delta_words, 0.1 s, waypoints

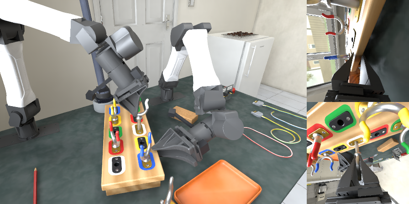R -56 299 480, 57 83 -1, 4 -1 100, 10. L 13 373 394, -83 34 -43, 34 94 9, 24. Camera 1191, 0 48 88, 100 -1 0

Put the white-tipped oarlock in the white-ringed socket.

R right 1 up 30 near 1 tipright 1 close 10 L right 0 tipright 1 close 10
